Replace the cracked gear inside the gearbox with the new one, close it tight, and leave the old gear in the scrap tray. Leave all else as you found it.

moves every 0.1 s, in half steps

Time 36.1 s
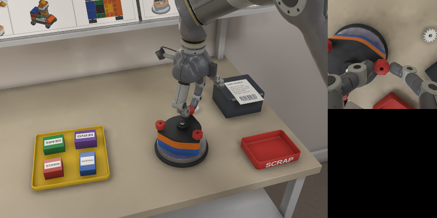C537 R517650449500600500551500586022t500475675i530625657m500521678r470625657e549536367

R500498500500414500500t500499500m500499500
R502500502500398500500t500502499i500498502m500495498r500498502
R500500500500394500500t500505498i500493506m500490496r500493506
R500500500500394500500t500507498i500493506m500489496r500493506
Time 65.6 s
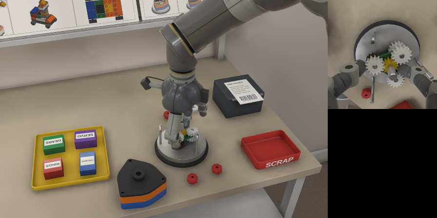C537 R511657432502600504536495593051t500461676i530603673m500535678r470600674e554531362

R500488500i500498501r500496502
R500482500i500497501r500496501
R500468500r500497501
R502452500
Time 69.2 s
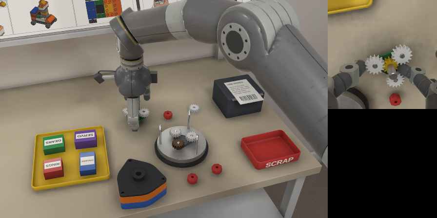C537 R479666460500600504498496600051t500461676i530594676m500535678r470595676e537563384

hold
Rt500506499m500490498
Rt500502499m500496499
Rt500499500m500501500
Rt500498500m500502500
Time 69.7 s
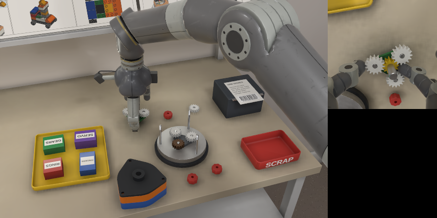C537 R479666460500600504498496600053t500460676i530594676m500537678r470595676e537563384

Rt500497500m500503500
Rt500496500m500504500
Rt500489500i500514493m500512500r500513493
Rt500487500i500520489m500517500r500520489
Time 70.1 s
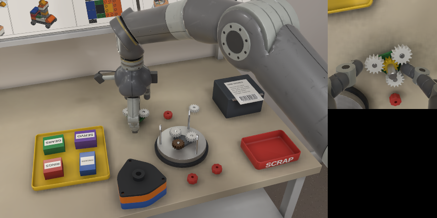C537 R479666460500600504498496600068t500453676i530602673m500545678r470601673e537563384

Ri500520488m500512500r500520488
Ri500516489m500505500r500517488
Ri500511491r500511492
Ri500507494r500507494
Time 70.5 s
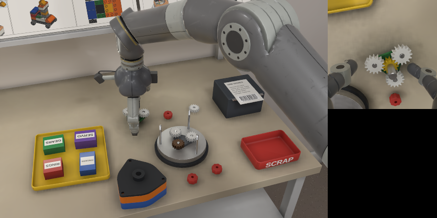C537 R479666460500600504498496600084t500445676i530621660m500553678r470623659e537563384

Rr500503497
Rr500501499
Ri500505496r500503497
Rr500503497
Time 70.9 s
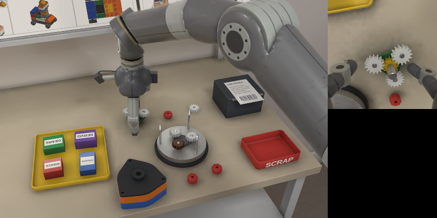C537 R479666460500600504498496600085t500445676i530623658m500553678r470621660e537563384

Ri500503497r500505496
R500496500
R500464500r500505496
R500426500r500503497
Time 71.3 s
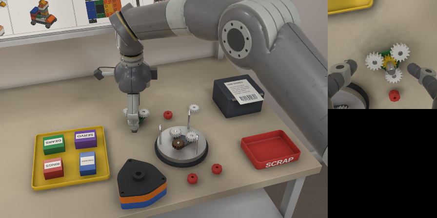C537 R479661460500600504498496600085t500445676i530625657m500553678r470624658e537562384

R500408500
R500412500t500504500m500496500
R500436500t500512500m500488500
R502458498500504500500t500512500m500488500
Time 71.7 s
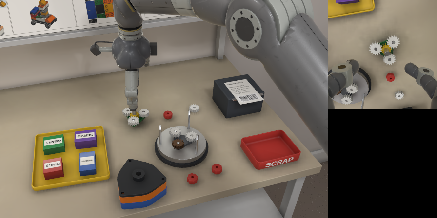C537 R479644460500600505499495600071t500451676i530625657m500546678r470625656e539556381

R517472483500524500500t500512500m500488500
R534476466498548500500t500512500m500488500
R550478451498570500500t500503500m500498500
R559484441496584500500t500504500i500498502m500494499r500498502
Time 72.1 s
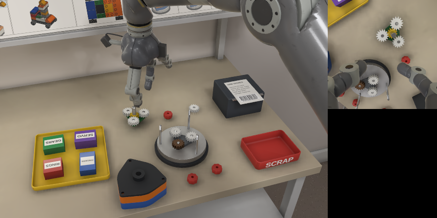C537 R485639453501600504532496595051t500461676i530625657m500536678r470625656e542546374

R563492437496590500500i500500501m500497500r500500501
R565498437496592500500t500505500m500495500
R565504437498592500500t500505500
R565510437498590502500t500503499m500496499
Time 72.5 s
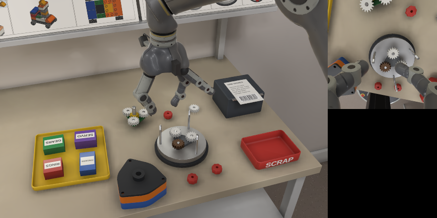C537 R501639437501600501590499544043t500465676i530624658m500531678r470624658e548533361

R555516443498578502500t500507498i500498502m500489497r500497502
R546522456498564500500t500501500i500501499m500498500r500501499
R525522475498536498500t500505499i500499500m500494499r500500499
R508516492t500499501i500502498m500505502r500505496
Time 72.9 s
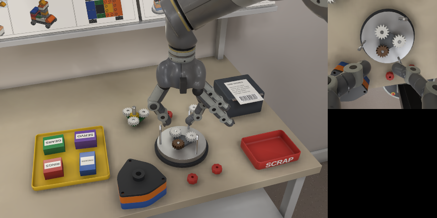C537 R509644429500600500600500506032t500469675i530620661m500525677r470620661e551527353

R500508502500500500500i500504496
R500502502500500500500i500503497
Ri500505496r500504496
Ri500503497
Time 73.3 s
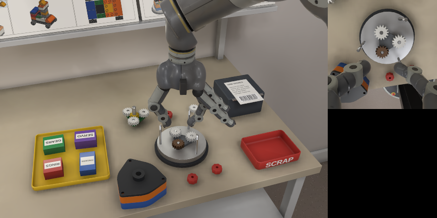C537 R509644429500600500600500506038t500468676i530621660m500530678r470622659e551527353

R500504500r500503497
R500526500i500505496r500504496
R500554500i500505496
R502568500
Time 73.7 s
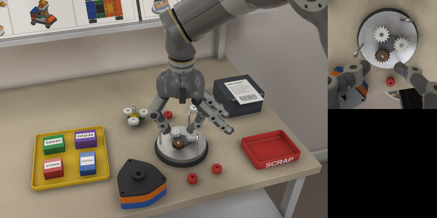C537 R509652429500600500600500506039t500468676i530625657m500530678r470622660e549529355

R502566498i500501499
R502550498t500499500
R500534500
R500516500
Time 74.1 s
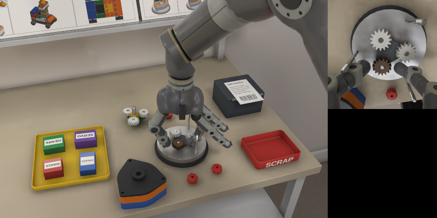C537 R509662429500600500600500506039t500467676i530623658m500530678r470622660e546533359

hold
hold
Rt500503500m500497500r500503497
Rt500505500m500495500
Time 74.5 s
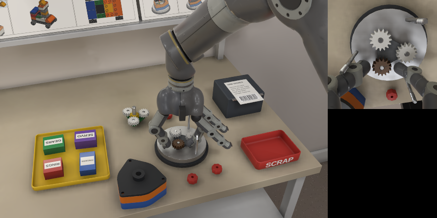C537 R509662429500600500600500506037t500468676i530623658m500529678r470621660e546533359

Rm500495500
Rt500504500m500495500
Rt500504500m500495500
Rt500501500i500501499m500497499
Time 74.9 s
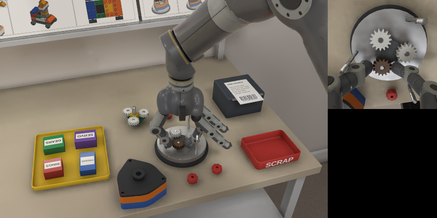C537 R509662429500600500600500506030t500472676i530623658m500525679r470621660e546533359

Rt500504499i500499501m500493498r500502499
Rt500507498i500495504m500489496r500497502
Ri500492507m500489496r500493506
R500494500t500508497i500492507m500488496r500492506
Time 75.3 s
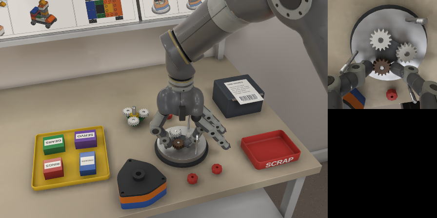C537 R509662429500600500600500506028t500472676i530617664m500523678r470617664e546533359

R500484500i500492506r500492506
R500472500t500508498i500493505r500492505
R502462500r500492505
R500436500i500499500r500492505
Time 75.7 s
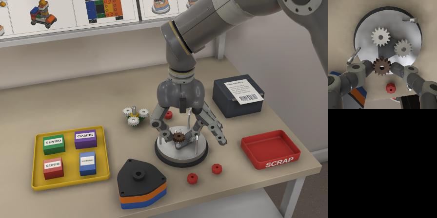C537 R510655429500600500600500506028t500473676i530606671m500523678r470607670e547531357

R500412500r500492505
R500434500
R500476500
hold
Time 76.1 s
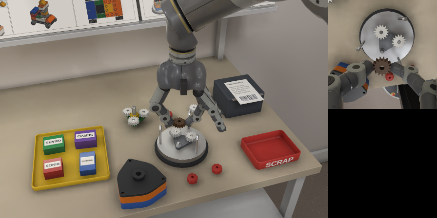C537 R509644429500600500600500506028t500473676i530602674m500523678r470601674e551527353

hold
R518490501496476496500
R538482504492450494500t500507498m500490497r500499500
R552480505492432492500i500506496m500491497
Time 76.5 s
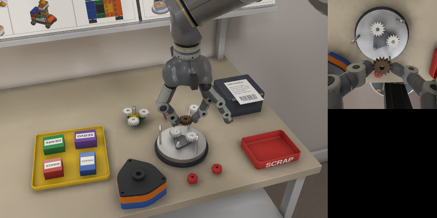C537 R515642430503600497595498531028t500473676i530602674m500524678r470599675e553527354

R558482505491420488500t500506499m500491498r500498500
R560486503491416486500m500492498r500497501
R560492503493416484500r500497501
R562494503497414484500t500505498i500506496r500499501
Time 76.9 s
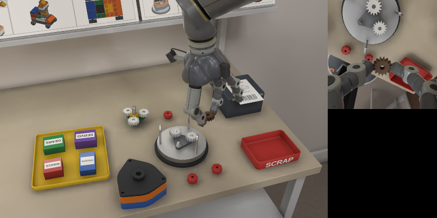C537 R529639430516599498557492582028t500473676i530603673m500524678r470596675e558525355

R562494503499414484500
R562496501503414484500i500506496r500501499
R562500501505414484500
R562502499507416484500i500506496m500492498r500502499
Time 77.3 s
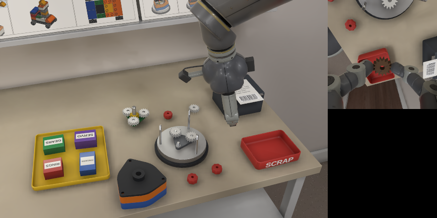C537 R543639431523596515492487599028t500473676i530605672m500524678r470597675e566520349

R564504501509416486500
R566506501511416489500
R564508499512418491500r500501500
R558510499512426493500
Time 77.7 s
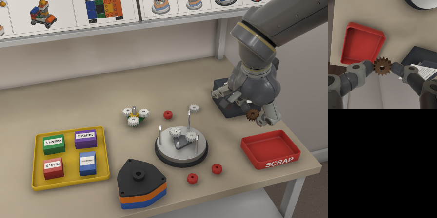C537 R557640432514592535434483573028t500473675i530607671m500524678r470599674e577515338

R552512501512434497500
R546512502512442499500
R534510500508458500500
R524510501504472500500
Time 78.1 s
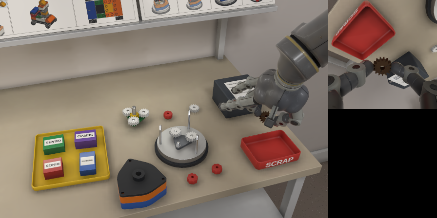C537 R565642432500590544412479543028t500473675i530608671m500524678r470600674e584513332

R518510501504478500500
R520510501504478500500
R514518501504484502500
R506534502
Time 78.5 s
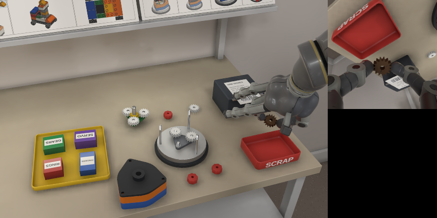C537 R568646432493588547407478528028t500473675i530608671m500524678r470600674e586513333

R500530500500498500500
R500514498
hold
hold
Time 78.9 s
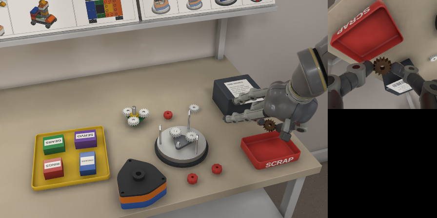C537 R568649432493588547406478527028t500473675i530608671m500524678r470600674e585514336

R498530502500502500500
R498560502
R498572502
R500564500500502500500
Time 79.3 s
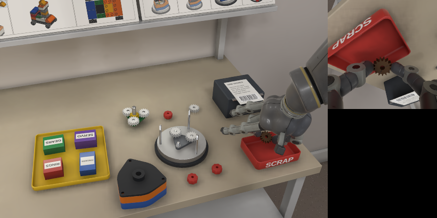C537 R568662433493588546407478528028t500473675i530608671m500524678r470600674e581517346

R500548498
R500532500
R502516500
hold
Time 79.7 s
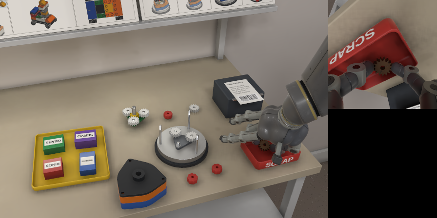C537 R568667433493588547407478529028t500474675i530608671m500525679r470600674e578520353

hold
Rt500503500m500493498
R500502498500500500500t500501500i500501499m500498499
Rt500499500i500501500m500501500
Rt500497500m500502500
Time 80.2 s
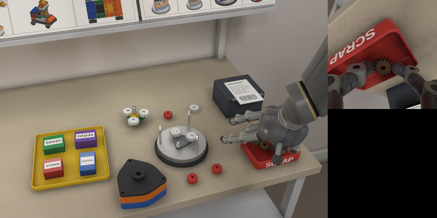C537 R568667432494588547407478528029t500474675i530606672m500527679r470600674e578520353

Rt500496500i500502499m500502500
Rt500495500i500501500m500502499
Ri500499501m500502500
Rt500495501i500499501m500501500
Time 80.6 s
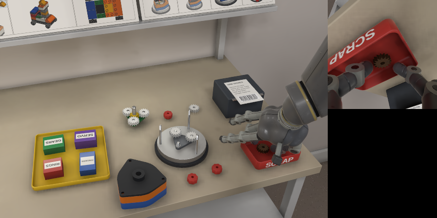C537 R568668432494588547407478528034t500472674i530608670m500529678r470600674e578520353

R500494500t500495501
R498462500
R498426500t500498501i500505496m500501500r500506497
R500408498t500500501i500508495r500515491
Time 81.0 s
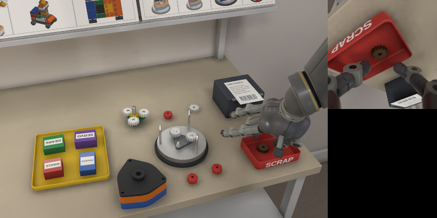C537 R568659432494588547407478528038t500468675i530606672m500529679r470601674e581516345

R500414500i500514490r500518488
R500448502i500512491r500516488
R500482500i500507495r500511491
Ri500505496m500499500
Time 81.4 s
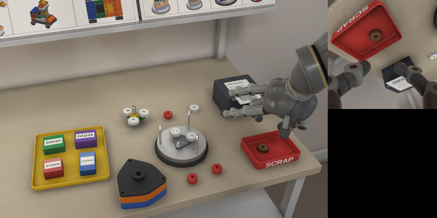C537 R568647432493588547407478529039t500468676i530616664m500530679r470621660e585513334

Ri500505496r500504497
R500500500i500505496m500500499
Rt500491503m500509502
Rt500472506i500503497m500528505
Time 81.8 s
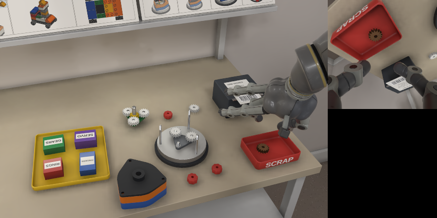C537 R568647432494588547407478529041t500467677i530621660m500531679r470625657e585513334

Rt500453504i500503497m500547503
Rt500449497i500504496m500549497
Rm500534494
Rt500480494
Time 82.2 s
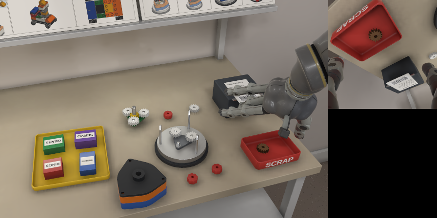C537 R568647432494588547407478529146t500416679i530621661m500585680r470625657e585513334

Ri500503497
hold
R500498500t500502499i500504496m500496500
R500486500t500511499m500488500
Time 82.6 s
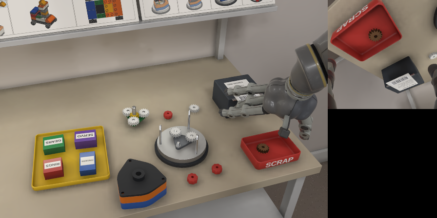C537 R568647432494588547407478529152t500409676i530620662m500589678r470625657e585513334

R496472504m500488500
R483470517496508500500t500510499m500489499
R468474534490520499500t500508500m500489500
R454478548486528499500t500507500m500488500
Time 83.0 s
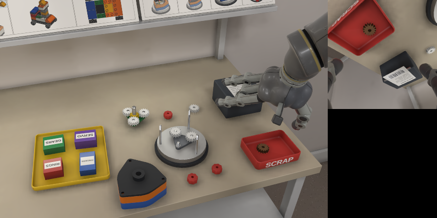C537 R565642435495589545408479533130t500421676i530620661m500575678r470625657e584513334

R447480557482532499500t500507500m500488500e467516562
R443484561482532501500t500507500m500488500
R443490563484532503500t500507500m500488500
R441494561484534503500t500508500m500488500
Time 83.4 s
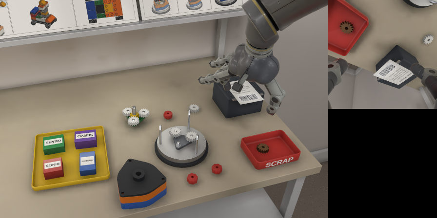C537 R552638449506595531421485560104t500430676i530620661m500558678r470624657e575518349

R443496559484534505500t500509500m500488499
R443500559484532507500t500509499m500488493
R445502559484532507500t500510500m500488488
R443506561484532509500t500510499m500487484
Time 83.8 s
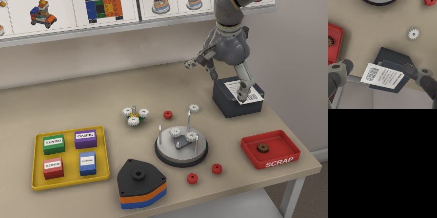C537 R540637462509598516440492580078t500440676i530620661m500541671r470625657e565529366

R443510561486532509500t500510500m500496493
R447512561489532511500t500510498m500497494
R447516559489532511500t500512491m500498498
R455522552491528510500t500512487m500497498
